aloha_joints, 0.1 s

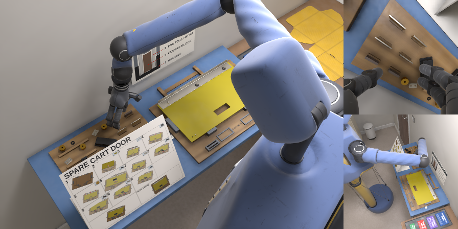R joints 82 41 -105 98 -62 -7 35, 761 -198 81, 5 16 -99, -34 93 13, 75, tips 0 -50 177, 15 48 178, -15 48 178. Torso joints 910. Base. Camera 17 407 1402, 36 -46 -81, -79 -62 1
[1.426, 0.724, -1.824, 1.714, -1.081, -0.115, 0.618, 0.49, 0.000, -0.050, 0.177, 0.015, 0.048, 0.178, -0.015, 0.048, 0.178, 0.910, 0.000, 0.000, 0.000]

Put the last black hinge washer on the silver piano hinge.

[1.426, 0.638, -1.825, 1.661, -1.058, -0.100, 0.568, 0.49, 0.000, -0.050, 0.177, 0.015, 0.048, 0.178, -0.015, 0.048, 0.178, 0.912, 0.000, 0.000, 0.000]
